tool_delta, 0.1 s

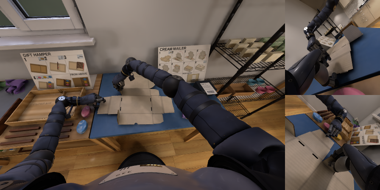R -165 533 468, 0 100 0, -97 0 -23, 0, tips 17 41 124, 22 54 126, 4 51 125, -12 48 121, -27 49 109. L -290 584 369, 51 83 21, -81 55 -21, 30, tips 16 -16 107, 16 -78 108, 6 -44 74, -10 -40 66, -22 -39 60. Base. Head -5 52. Camera 608, 0 79 61, 100 0 0

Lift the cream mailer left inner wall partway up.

R501500500500500491500t500530484i497479490m501492496r501498499l500500500 L500500500500500500501t500500500i500500500m500500500r500500500l500500500 B500500500
